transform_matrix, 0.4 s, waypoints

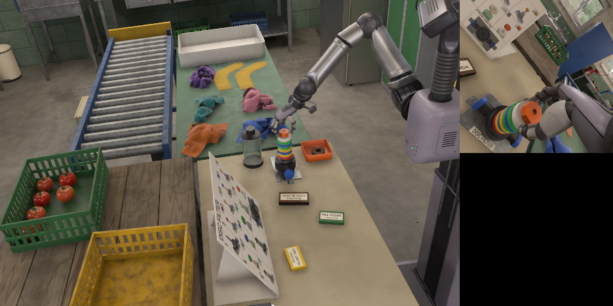R 492 -273 174, -1 0 -100, 100 -1 -1, 45, tips 12 10 104, 20 68 105, 5 68 106, -8 34 55. Base. Camera 750 1170 1093, -2 -83 -56, -99 10 -10
matrix: 0.007 1.000 -0.008 0.492 1.000 -0.007 -0.002 -0.273 -0.003 -0.008 -1.000 0.174; gripper: 0.045; thumb: 0.012 0.010 0.104; index: 0.020 0.068 0.105; middle: 0.005 0.068 0.106; ring: -0.008 0.034 0.055
base: 0.000 0.000 0.000

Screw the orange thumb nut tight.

matrix: -0.659 0.752 -0.002 0.493 0.752 0.659 -0.007 -0.273 -0.004 -0.006 -1.000 0.175; thumb: 0.012 0.011 0.104; index: 0.020 0.067 0.105; middle: 0.005 0.068 0.105
base: 0.001 -0.001 0.000
